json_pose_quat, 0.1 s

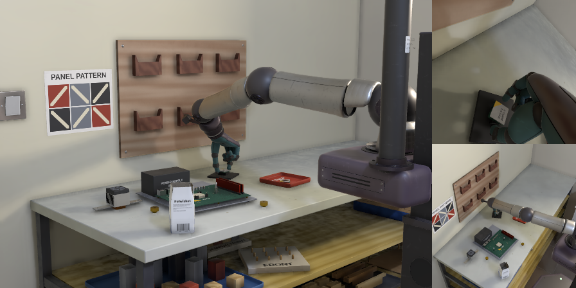R 766 -16 28, 0 -1 -100, 24 -97 1, 29, tips 14 16 124, 15 77 125, 6 44 74, -10 40 66, -22 40 60. Base. Camera -819 1132 445, 81 -57 -17, -58 -82 0
{"arm": {"position": [0.766, -0.016, 0.028], "rotation": [0.003, 0.992, 0.123, -0.002], "gripper": 0.029, "thumb": [0.014, 0.016, 0.124], "index": [0.015, 0.077, 0.125], "middle": [0.006, 0.044, 0.074], "ring": [-0.010, 0.040, 0.066], "little": [-0.022, 0.040, 0.060]}, "base": [0.000, 0.000, 0.000]}

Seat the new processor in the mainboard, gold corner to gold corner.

{"arm": {"position": [0.766, -0.016, 0.027], "gripper": 0.024, "thumb": [0.014, 0.021, 0.124], "index": [0.015, 0.072, 0.125], "little": [-0.022, 0.040, 0.059]}, "base": [0.000, 0.000, 0.001]}
